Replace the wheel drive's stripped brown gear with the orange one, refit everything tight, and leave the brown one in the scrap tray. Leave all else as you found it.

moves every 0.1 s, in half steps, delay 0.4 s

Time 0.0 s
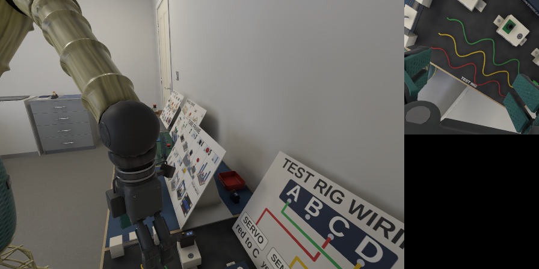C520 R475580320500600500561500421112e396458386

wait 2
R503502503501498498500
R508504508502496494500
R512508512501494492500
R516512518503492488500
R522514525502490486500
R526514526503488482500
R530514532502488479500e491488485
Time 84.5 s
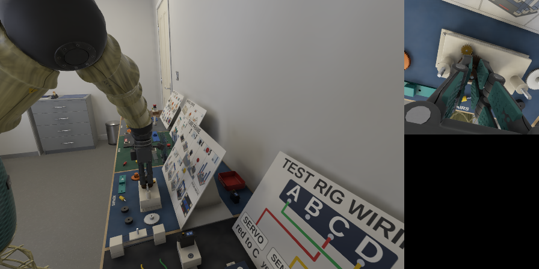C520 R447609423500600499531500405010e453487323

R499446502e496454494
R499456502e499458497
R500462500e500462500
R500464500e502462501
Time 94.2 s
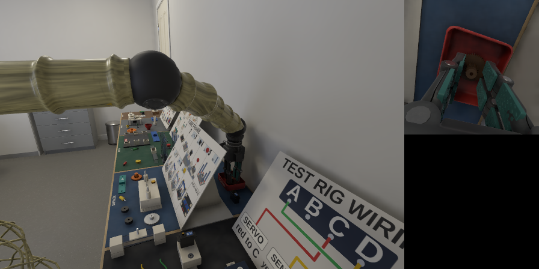C520 R538618442500600500595500531029e476507354

R488384502e496440472
R488374502499500502500e493436475
R488366502e490432478
R487368501e488434482
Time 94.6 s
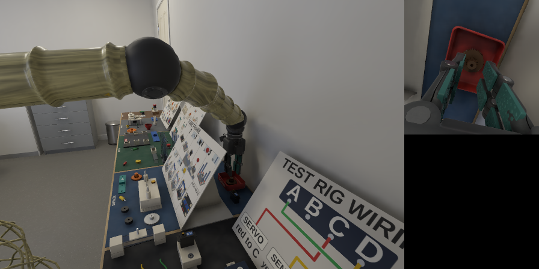C520 R538607442501600500595499531029e476500351

R481370503e485436483
R474370504497504501500e481434483
R455380505497512501500e480434481
R430392506500520500517
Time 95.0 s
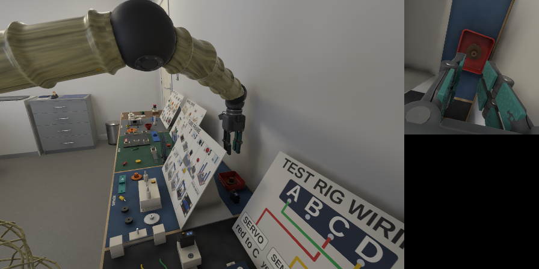C520 R535581442500600501595499531029e474486345

R402422507500530500500
R381448509497536501500e476438475
R372478509497542501500e477448482
R370500510499544502500e479454489
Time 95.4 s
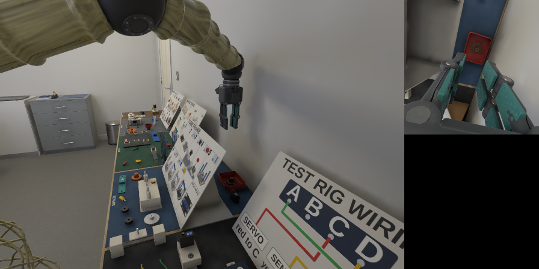C520 R530554443500600500596500527029e471471341

R370518510499546502500e479460498
R370528510499548502500e479462509
R374542512499548502500e479466519
R377554514499548502500e481472531
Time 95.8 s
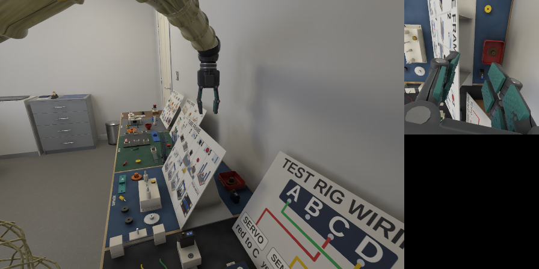C520 R506542445501600500600499501046e465457335

R384566514499550502500e482478542
R390574515501550503500
R394580514501548503500
R399586514499548502500e478490573
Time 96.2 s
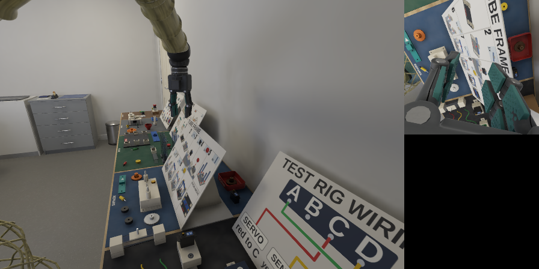C520 R482546447501600500596499472046e461448336

R404592512500546500500e479496582
R408596511500544500500e475500589
R417600511500542500500e473508595
R429604509500540500500e472520597
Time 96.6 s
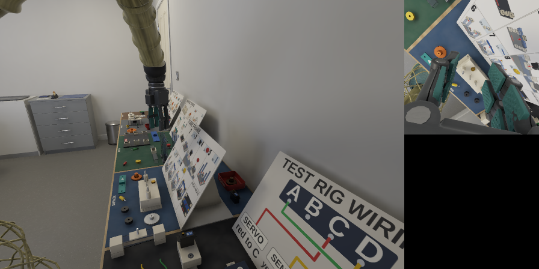C520 R455562451500600500577500436046e456444348

R447606508502534501500e476528594
R461604505502526501500e481536587
R478588501502518501500e487538568
R489566500500512500500e491532546
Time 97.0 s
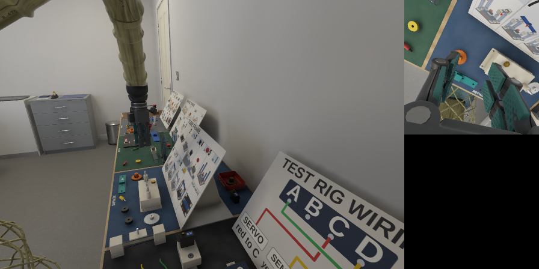C520 R436583454500600499552499414046e450444367

R496534498e497518523
R498510499e500504506
Re500498500
hold
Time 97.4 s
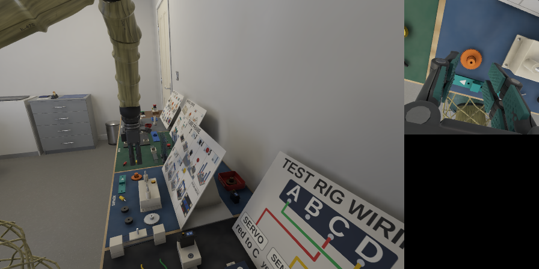C520 R427605455500600500533500406046e446451386

R500504500500500500483
R498522499
R497540497
R497546497
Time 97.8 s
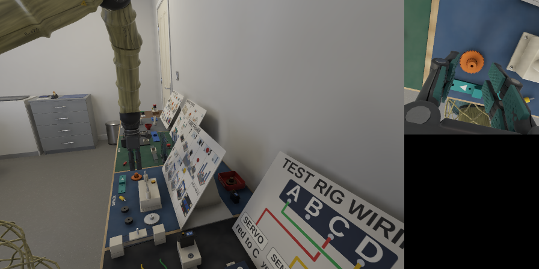C520 R426609455500600500531500405046e445453389

R498540499
R500522500
hold
hold
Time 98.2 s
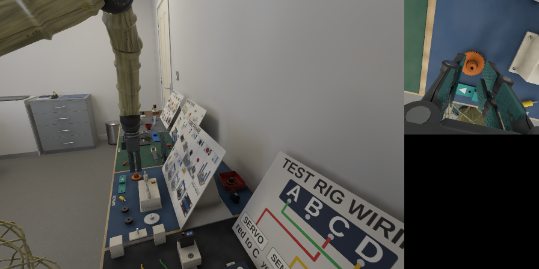C520 R426614455500600500531500405029e445456392

R498500499500500500477
hold
hold
hold
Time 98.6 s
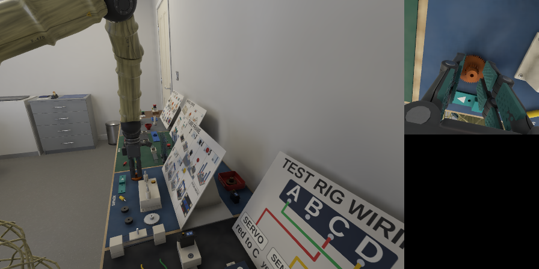C520 R426619455500600500531500405029e445459395

hold
hold
R499470502e507484477
R500440500e506464459
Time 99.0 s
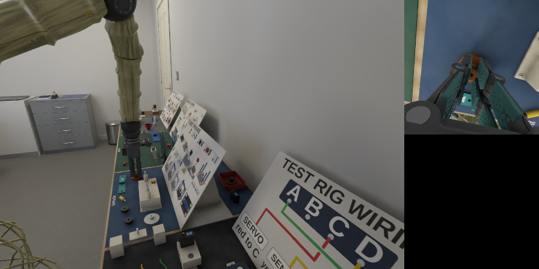C520 R426620455500600500531500405011e444459396

R505420493e505450446
R510414482e507448436
R524418464e513448417
R538430445e519454404
R550446428e524466397
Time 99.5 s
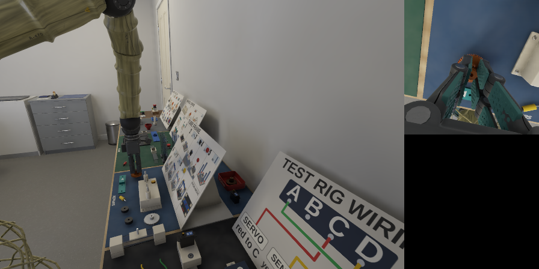C520 R426613455500600500531500405011e445455391

R556462419e525476398
R560482414e525486404
R558496418500500500500e523494414
R544516436e519506445
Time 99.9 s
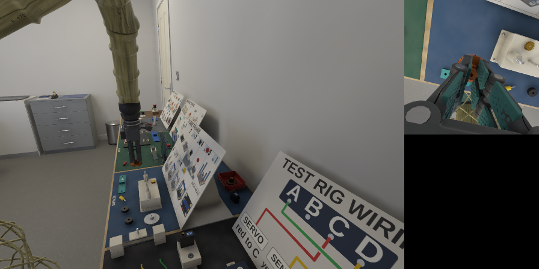C520 R431596447500600500531500405011e447444375

R526532459
R512536481
R503528497
R500516500
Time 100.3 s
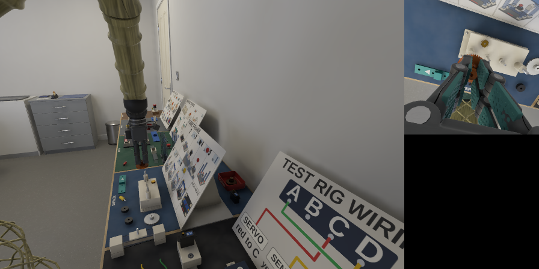C520 R443591429500600501531501405011e453440353

hold
hold
hold
hold
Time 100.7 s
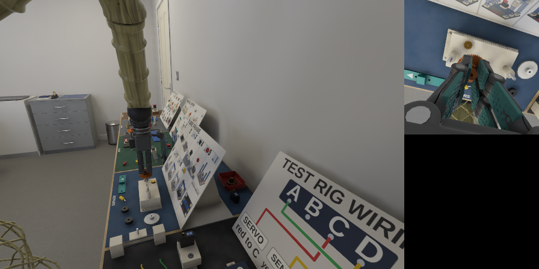C520 R447598424500600500531500405011e455443352

hold
R499506502
R498514504
R498520504
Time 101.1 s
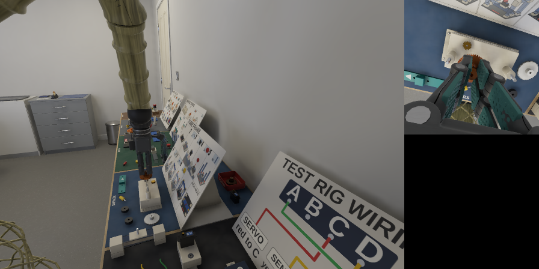C520 R447599423500600500531500405011e455443353

R499518502e507514509
R500512500
hold
hold
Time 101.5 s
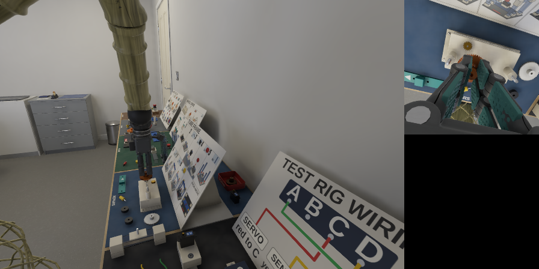C520 R447600424500600500531500405011e455444355

R500496500
R500486500
R500484500
hold
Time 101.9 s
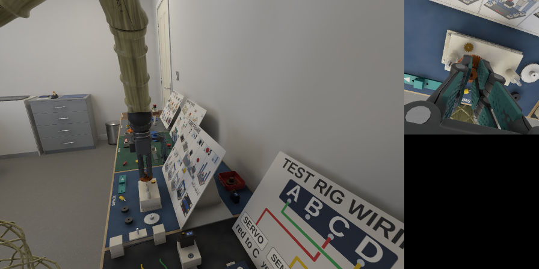C520 R447602424500600500531500405011e455445356

hold
R500500500
hold
R498504499
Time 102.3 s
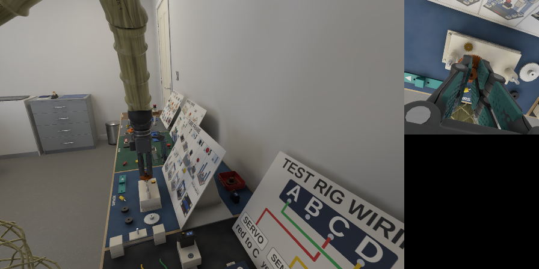C520 R447600424500600500531500405011e455444354

R498510499
R500516500
R500518500
R500512500
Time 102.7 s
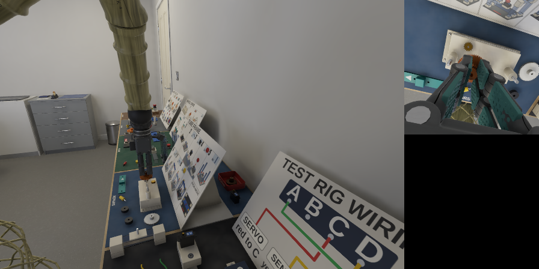C520 R447599424500600500531500405011e455444354

hold
hold
hold
R499508502e506510500
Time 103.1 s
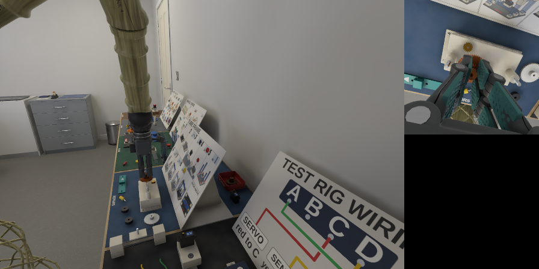C520 R447602424500600500531500405011e455445356

R499518502
R501524503
R501524503
R499520502
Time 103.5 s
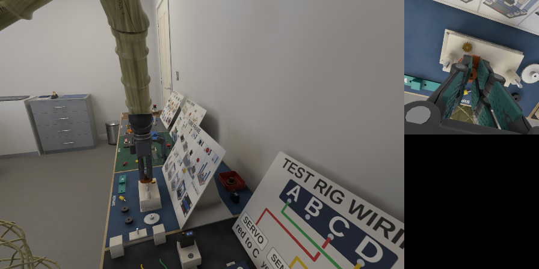C520 R447603424500600500531500405011e455446357

R501514503
R501508503
hold
hold
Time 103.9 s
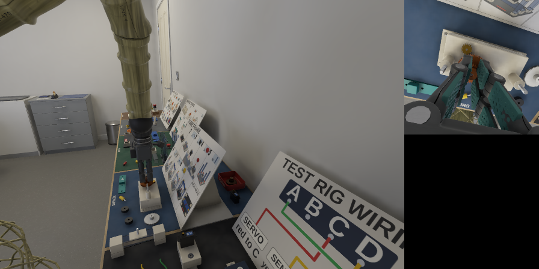C520 R447608424500600500531500405011e457449359

R499502502500500500513
hold
hold
hold
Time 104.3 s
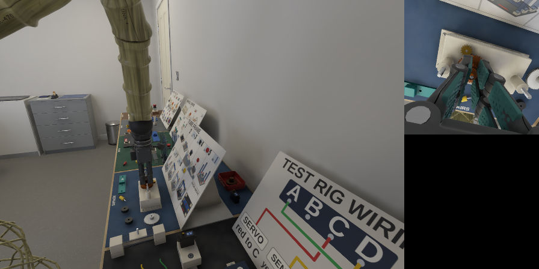C520 R447610424500600500531500405011e457450361

R500490500
R500478500
R499466502e498484473
R500458500
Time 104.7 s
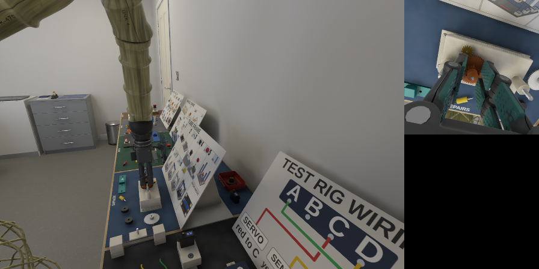C520 R447610424500600500531500405024e457450361

R504456484500500500522
R512456462
R521470435e504480419
R531488415e509492411
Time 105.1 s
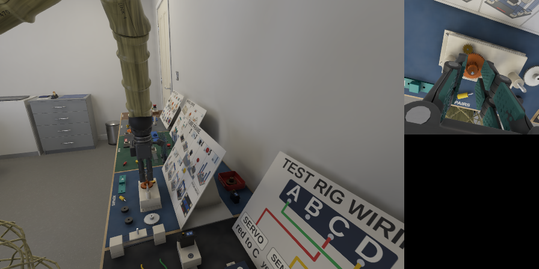C520 R447605424500600500531500405024e456448358

R533506405e510500415
R534518404e509506421
R532530409e512514436
R528544418e515522454
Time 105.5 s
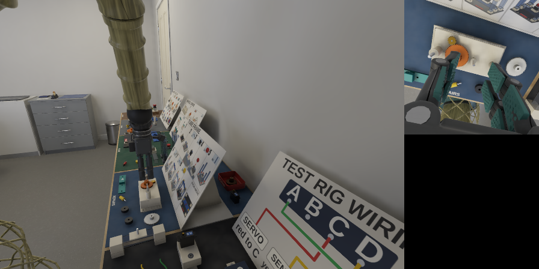C520 R450597414500600500531500405046e455442345

R521552439
R512554466
R505538487
hold
